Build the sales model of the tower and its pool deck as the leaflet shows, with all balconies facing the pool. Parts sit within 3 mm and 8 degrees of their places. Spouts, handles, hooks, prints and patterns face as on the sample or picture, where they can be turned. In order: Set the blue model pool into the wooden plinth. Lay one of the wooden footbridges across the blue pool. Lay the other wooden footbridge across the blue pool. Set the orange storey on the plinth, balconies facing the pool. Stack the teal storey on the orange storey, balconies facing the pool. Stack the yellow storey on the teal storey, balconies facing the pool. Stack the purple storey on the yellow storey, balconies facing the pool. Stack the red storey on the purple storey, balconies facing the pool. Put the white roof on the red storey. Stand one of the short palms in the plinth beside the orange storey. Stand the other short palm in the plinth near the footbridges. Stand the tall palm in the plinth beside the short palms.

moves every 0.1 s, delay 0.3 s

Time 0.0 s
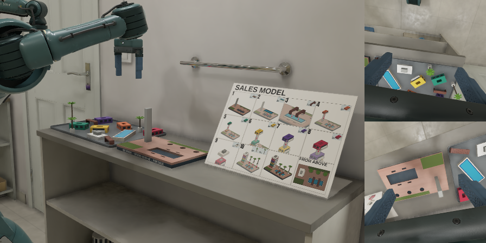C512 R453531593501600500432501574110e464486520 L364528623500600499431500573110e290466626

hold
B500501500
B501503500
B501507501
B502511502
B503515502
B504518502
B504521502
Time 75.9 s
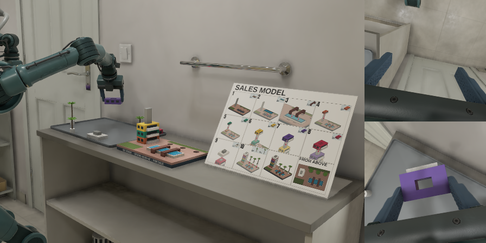C512 R425567692509586549598500482075e414506592 L303558702500600499426500567110e229496699

R530487455500541500500e503497476
R530489453499541500500e501498480
R530490453499540501500e503502484
R529491452499540501500e502501487
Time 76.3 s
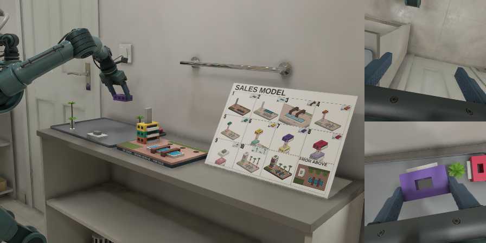C512 R436561675532586539577500436075e415503581 L303558702500600499426500567110e229496699

R528493452500541500500e502502489
R527494452499541500500e503506491
R527495451499541500500
R526496451499540500500
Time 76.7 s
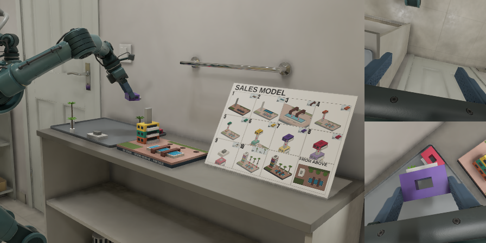C512 R449557653549586512522501403075e416503572 L303558702500600499426500567110e229496699

R525496451499541500500
R523498454500539501500
R519501461500533500500
R514503470499525500500
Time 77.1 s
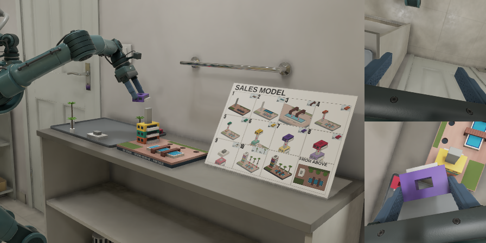C512 R459555634548586486471500404075e417504569 L303558702500600499426500567110e229496699

R508503482499515500500
R505503490500509500500
R503503496
R501502499
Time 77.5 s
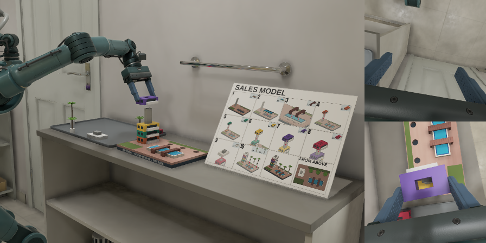C512 R467556619536587466432500427075e418506569 L303558702500600499426500567110e229496699

R500501500500500500500
hold
hold
R500501500
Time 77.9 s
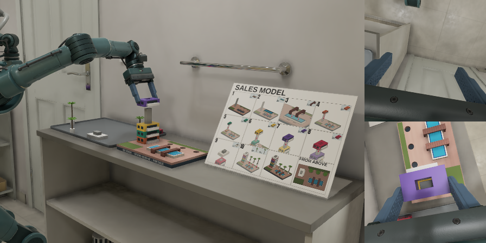C512 R467557617535587464429500430075e418507568 L303558702500600499426500567110e229496699

R500504501
R500506501
R499506501
R499504500
R500504500
R500505500
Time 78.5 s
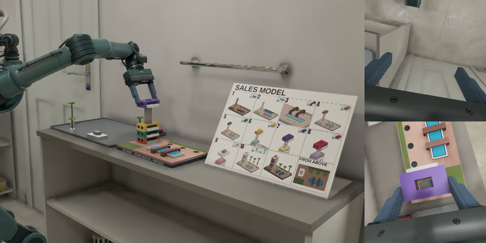C512 R468558618535587464429500430075e418508569 L303558702500600499426500567110e229496699

R500505500
hold
hold
hold
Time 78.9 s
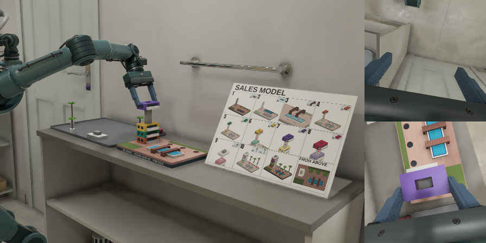C512 R467560618535587464429500430075e419508569 L303558702500600499426500567110e229496699

R500506500
R500514500
R500521500
R500524500e505512499
R500522500e505513499
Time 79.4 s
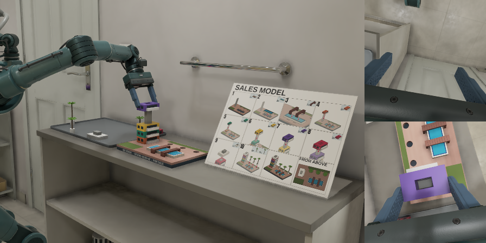C512 R467562618535587464429500430075e419510568 L303558702500600499426500567110e229496699

R500517500
R500511500
R500507500
hold
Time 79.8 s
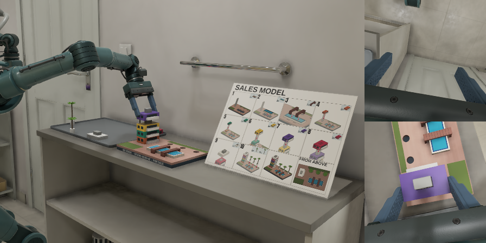C512 R467572618535587464429500430075e421514568 L303558702500600499426500567110e229496699

hold
hold
R500500500500500500510
R500500500500500500509
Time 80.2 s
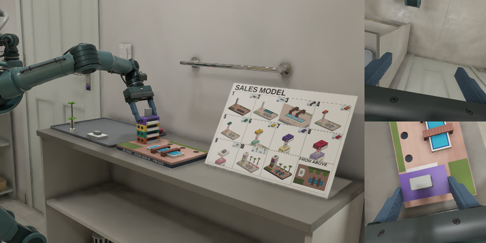C512 R467574618535586464429500430075e421515568 L303558702500600499426500567110e229496699

hold
hold
hold
hold
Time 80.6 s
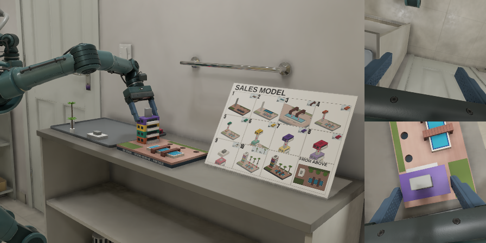C512 R467574618535586464429500430084e421515568 L303558702500600499426500567110e229496699

R496491503500500500507
R493483509
R494480521501500501500
R497483532502499502500
R501495543503499503500
R504508549503499503500
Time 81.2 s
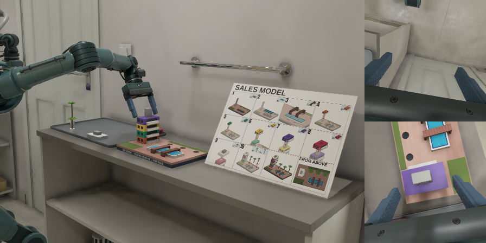C512 R465569622535587465429500430091e420513572 L303558702500600500426500567110e229496699

R505518552503498503500
R505523550504498503500
R506528546504498503500
R506533542503499503500
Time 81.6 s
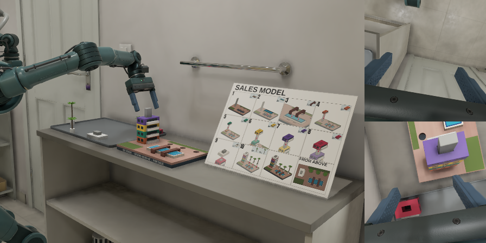C512 R467570642531590469430500428091e418516591 L303558702500600500426500567110e229496699

R504532531502499502500
R503529519
R502519508
R501512504
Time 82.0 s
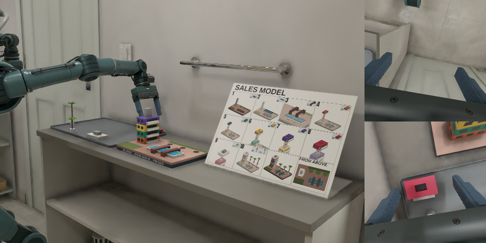C512 R468582659528592473431499427091e412528611 L303558702500600499426500567110e229496699

R501505501
R501503500
R501501500
hold
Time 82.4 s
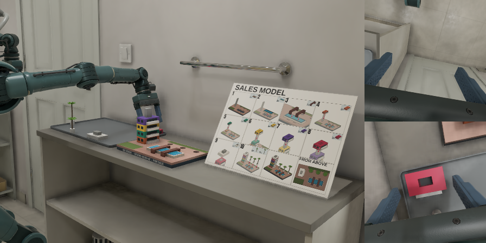C512 R469588661528592474432500427091e409533615 L303558702500600499426500567110e229496699

hold
hold
R500505500
R500511500
R500515500
